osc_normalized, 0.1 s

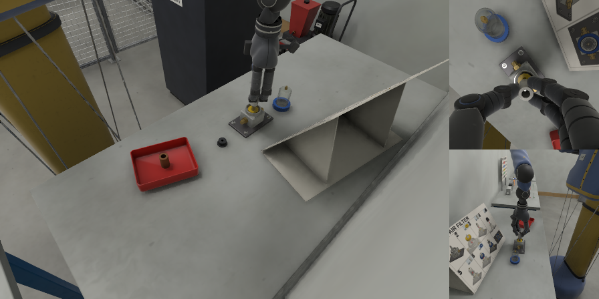R 662 198 120, -1 0 -100, 51 -86 0, 12, tips 0 -18 177, 15 14 179, -15 18 178. Camera 854 -369 590, -28 56 -78, 87 49 4

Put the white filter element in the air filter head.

[0.000, 0.002, -0.042, 0.000, 0.000, 0.000, 1.00, 0.000, 0.000, 0.000, 0.000, 0.000, 0.000, 0.000, 0.000, 0.000]
